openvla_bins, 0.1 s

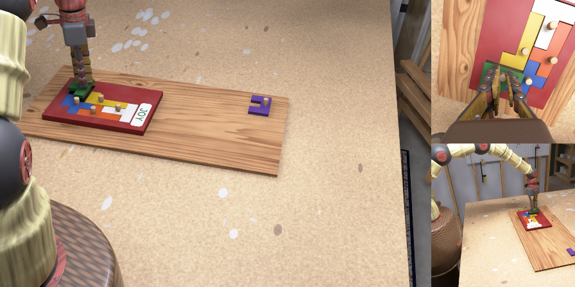R -345 -168 1490, -2 76 65, 15 64 -75, 11. Base. Camera 864, 6 -79 -61

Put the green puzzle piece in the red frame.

127 130 130 128 126 127 0 128 128 128
